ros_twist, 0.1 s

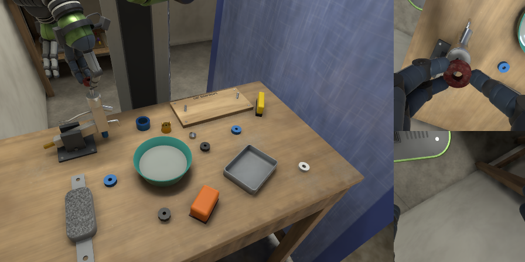R 156 -221 106, 18 0 -98, 98 0 18, 126, tips 0 -75 146, 12 74 147, -12 74 147. L 395 -44 212, 0 0 -100, 69 72 0, 19, tips 0 18 144, 12 -18 146, -12 -17 146. Camera 923 180 563, -71 6 -70, 3 100 6

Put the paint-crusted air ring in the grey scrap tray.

right_twist: {linear: {x: 0.000, y: 0.000, z: 0.000}, angular: {x: 0.00, y: 0.00, z: 0.00}}
right_gripper: {position: 0.126}
right_thumb: {thumb_x: 0.000, thumb_y: 0.000, thumb_z: 0.000}
right_index: {index_x: 0.000, index_y: 0.000, index_z: 0.000}
right_middle: {middle_x: 0.000, middle_y: 0.000, middle_z: 0.000}
left_twist: {linear: {x: 0.004, y: 0.015, z: 0.056}, angular: {x: 0.00, y: 0.00, z: 0.09}}
left_gripper: {position: 0.004}
left_thumb: {thumb_x: 0.000, thumb_y: 0.000, thumb_z: 0.000}
left_index: {index_x: 0.000, index_y: 0.000, index_z: 0.000}
left_middle: {middle_x: 0.000, middle_y: 0.000, middle_z: 0.000}
